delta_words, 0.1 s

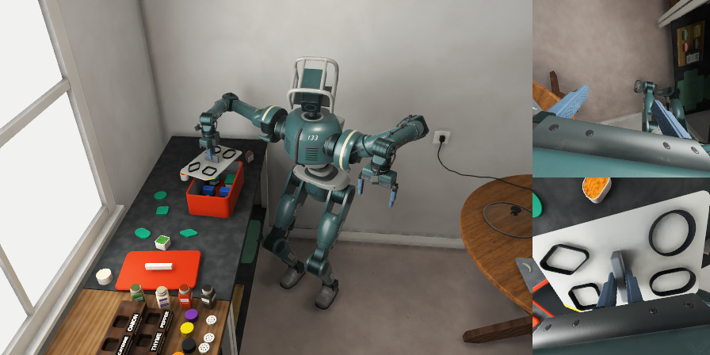R -301 1176 1836, 0 100 0, 48 0 88, 16. L 374 983 1239, 0 100 0, -80 0 60, 110. Base. Camera 1351, -1 58 81, 100 2 0

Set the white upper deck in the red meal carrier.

R right 14 up 1 near 57 ccw 10 close 16 L right 0
